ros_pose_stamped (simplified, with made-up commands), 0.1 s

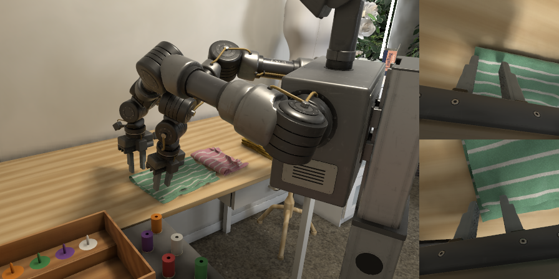R 499 111 827, 23 -6 -97, -29 -96 0, 33. L 638 65 828, 0 0 -100, -31 -95 0, 33. Base. Camera -92 891 1392, 44 -81 -39, -87 -49 4
right_pose: {position: {x: 0.4993, y: 0.1109, z: 0.8268}, orientation: {x: 0.982, y: -0.145, z: 0.119, w: 0.015}}
right_gripper: {position: 0.0328}
left_pose: {position: {x: 0.6384, y: 0.0650, z: 0.8278}, orientation: {x: -0.988, y: 0.156, z: 0.002, w: 0.000}}
left_gripper: {position: 0.0326}
base: {forward: 0.0000, left: 0.0000, turn_left: 0.000}

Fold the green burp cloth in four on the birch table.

right_pose: {position: {x: 0.4994, y: 0.1105, z: 0.8221}, orientation: {x: 0.982, y: -0.145, z: 0.119, w: 0.015}}
left_pose: {position: {x: 0.6377, y: 0.0652, z: 0.8225}, orientation: {x: -0.988, y: 0.156, z: 0.002, w: 0.000}}
